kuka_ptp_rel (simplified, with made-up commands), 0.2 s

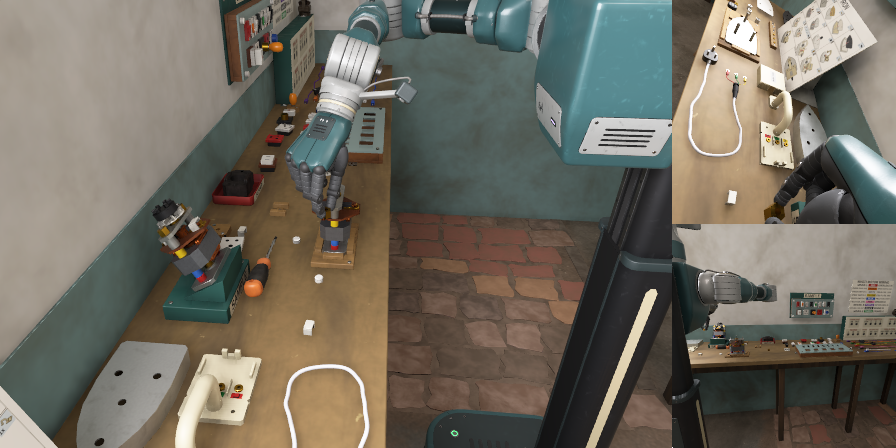R joints 88 32 -95 119 -111 52 -151, 430 87 1000, -1 0 -100, 44 90 0, 3, tips 16 34 123, 16 60 125, 7 45 62, -10 43 56, -22 41 51. Torso joints 733. Base. Camera 343 768 1375, 9 -86 -51, -99 -10 0

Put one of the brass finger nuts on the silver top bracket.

PTP_REL {A1 -0.02, A2 -0.05, A3 0.00, A4 0.05, A5 -0.10, A6 0.04, A7 0.12}
GRIP(0.0)
SET_base({forward 0.8, left -46.1, turn_left 0.09})
